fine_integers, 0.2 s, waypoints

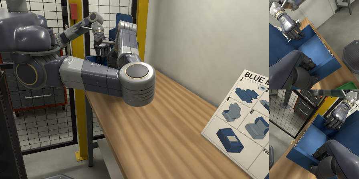R 372 -8 1018, 0 0 -100, -1 100 0, 4, tips 15 35 124, 21 54 126, 4 55 125, -13 55 122, -28 55 110. L 369 234 1019, 0 1 -100, -1 100 1, 4, tips 15 -37 124, 21 -56 126, 4 -56 125, -12 -57 121, -27 -56 109. Base. Camera 113 -823 1321, 38 83 -40, 92 -39 6
37163,-790,101800,-103,31406,52,439,1494,3501,12417,2113,5397,12612,371,5482,12549,-1265,5494,12191,-2793,5468,10955,36885,23448,101852,-82,31396,106,442,1476,-3671,12395,2096,-5584,12561,411,-5640,12546,-1208,-5689,12112,-2720,-5613,10933,0,0,0

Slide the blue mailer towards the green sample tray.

37073,-916,97536,-98,31434,35,0,1711,5635,11609,1995,4080,12091,413,4941,12305,-1174,5094,11998,-2743,5318,10910,36863,23323,97637,-108,31393,104,0,1584,-5586,11669,2006,-4285,12054,387,-5141,12273,-1244,-5530,12076,-2637,-5475,10894,-20,-2,1
